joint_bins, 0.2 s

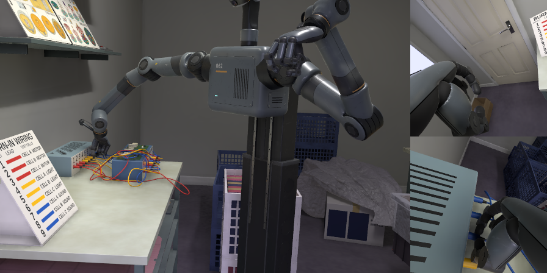R joints 31 89 -97 49 -75 43 -52, 262 -787 853, 27 -14 -95, -84 -51 -17, 0, tips 17 35 107, 25 57 109, 6 44 65, -13 41 58. L joints -7 57 56 136 81 -99 13, 392 439 1298, 20 -2 -98, -97 11 -20, 10, tips 18 -28 107, 26 -65 109, 6 -44 75, -13 -40 67. Torso joints 769. Base. Camera 1235 1110 1307, -66 -74 -16, -75 66 4

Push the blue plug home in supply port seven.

128 126 129 124 129 129 126 0 128 129 127 128 127 127 128 129 127 128 128 128 128 128 128 128 128 128 128 27 128 128 128 128 128 128 128 128 128 128 128 128 128 128 128 128
